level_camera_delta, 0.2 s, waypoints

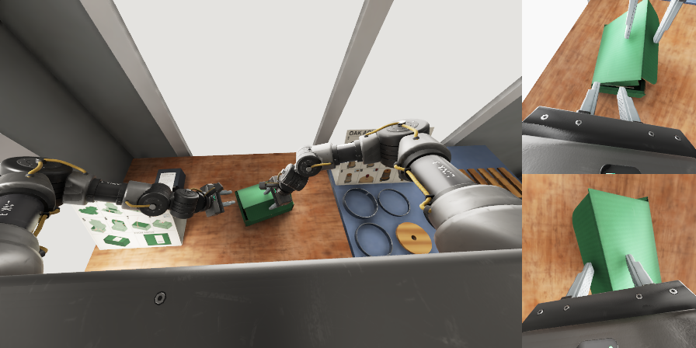R 35 699 318, -37 93 3, -33 -16 93, 59. L -127 662 311, 53 73 44, 32 31 -90, 32. Base. Camera 849, 0 84 54, 100 0 0

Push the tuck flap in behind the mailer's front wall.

R500501500502500500499 L490520560475499500468
